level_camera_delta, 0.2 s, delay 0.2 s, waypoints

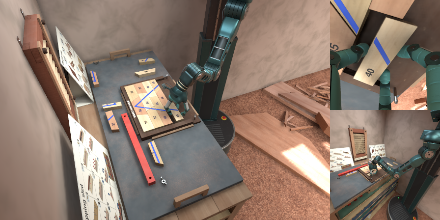R 67 812 775, -2 100 0, 92 2 39, 47, tips 0 -37 153, 25 15 152, -25 15 151. Base. Camera 872, 0 72 69, 100 -1 0

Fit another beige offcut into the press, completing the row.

R500500500500500501520t500496499i512507501m488507501 B500500500
